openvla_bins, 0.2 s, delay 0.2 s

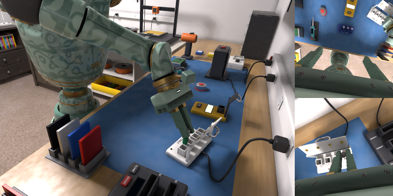R 104 86 509, 40 92 6, -66 33 -67, 13. L 76 -353 643, -4 87 49, -45 42 -79, 110. Camera 415, 4 -87 -49

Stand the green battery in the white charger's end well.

128 132 130 128 128 128 0 128 128 128 128 128 128 255
